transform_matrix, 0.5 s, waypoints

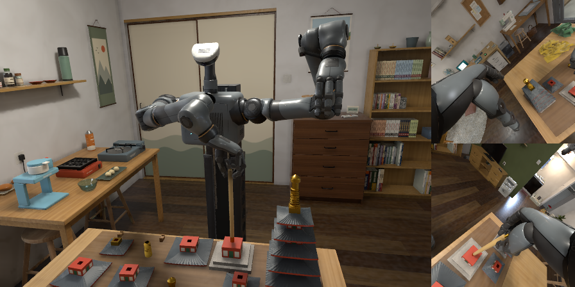R 519 235 334, -1 0 -100, -34 94 0, 12, tips 17 33 124, 25 62 124, 6 62 124, -13 41 66. L 498 505 544, 0 0 -100, -100 0 0, 96, tips 17 13 122, 29 -106 123, 6 -107 125, -18 -107 121. Base. Camera 1344 505 681, -90 -34 -28, -34 94 -4
right matrix: -0.939 -0.345 -0.012 0.519 -0.345 0.939 -0.005 0.235 0.012 0.000 -1.000 0.334; gripper: 0.012; thumb: 0.017 0.033 0.124; index: 0.025 0.062 0.124; middle: 0.006 0.062 0.124; ring: -0.013 0.041 0.066
left matrix: -0.001 -1.000 -0.002 0.498 -1.000 0.001 -0.005 0.505 0.005 0.002 -1.000 0.544; gripper: 0.096; thumb: 0.017 0.013 0.122; index: 0.029 -0.106 0.123; middle: 0.006 -0.107 0.125; ring: -0.018 -0.107 0.121
base: 0.000 0.000 0.000

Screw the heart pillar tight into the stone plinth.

right matrix: -0.912 -0.409 -0.011 0.519 -0.409 0.912 -0.006 0.235 0.013 0.000 -1.000 0.334; gripper: 0.000; thumb: 0.019 0.058 0.113; index: 0.024 0.050 0.120; middle: 0.006 0.050 0.119; ring: -0.013 0.041 0.063
left matrix: -0.001 -1.000 -0.001 0.497 -1.000 0.001 -0.005 0.504 0.005 0.001 -1.000 0.545
